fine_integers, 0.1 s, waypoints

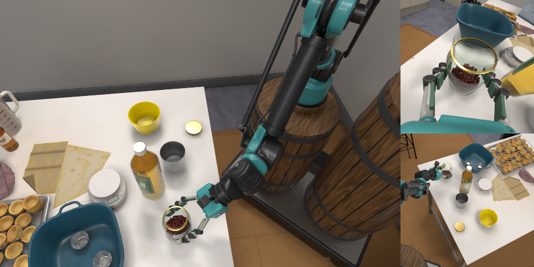R 251 752 80, 38 75 -54, 89 -45 0, 76. Camera 47 892 864, 37 -46 -81, -78 -63 0
25100,75223,7996,-20313,-12476,-11165,7559

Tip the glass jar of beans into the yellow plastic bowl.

25099,75227,10930,-20232,-12465,-11245,6626
